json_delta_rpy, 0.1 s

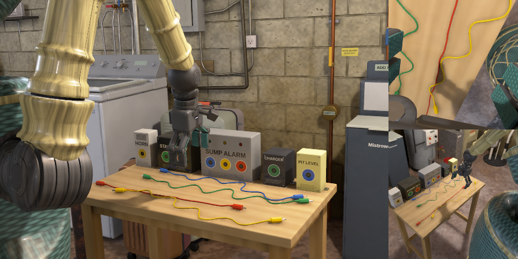R 543 -120 154, 15 12 -98, -96 -22 -17, 112. Camera -329 -994 507, 70 68 -22, 69 -72 -5

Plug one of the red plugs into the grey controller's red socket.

{"arm": {"position": {"x": -4.9, "y": -14.2, "z": 0.2}, "rotation": {"roll": -1.9, "pitch": 1.2, "yaw": 0.3}}}
